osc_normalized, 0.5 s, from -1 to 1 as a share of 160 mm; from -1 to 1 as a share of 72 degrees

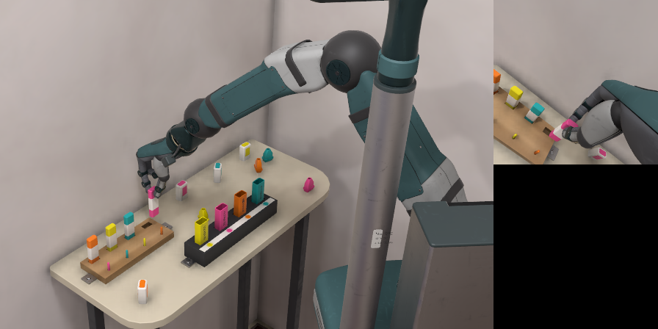R 441 487 112, -5 5 -100, 71 70 0, 0, tips 15 35 124, 16 58 126, 7 43 69. Base. Camera -905 455 1083, 82 -10 -56, -10 -99 3

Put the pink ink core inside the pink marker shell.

[-0.169, -0.633, 0.269, -0.013, -0.022, -0.035, 1.00, 0.000, 0.000, 0.000, 0.000, 0.000, 0.000, 0.000, 0.000, 0.000, 0.000, 0.000, 0.000]
